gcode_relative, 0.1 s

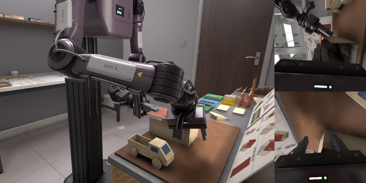R 491 -158 62, 18 53 -83, -97 -3 -23, 70. L 339 -99 105, 90 -43 -3, 3 13 -99, 1. Base. Camera 533 -703 338, -40 88 -24, 91 42 3

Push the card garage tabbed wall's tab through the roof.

T2 G91 G1 X0.4 Y0.3 Z-0.1 A0.8 B-0.1 C-0.1 S0.2
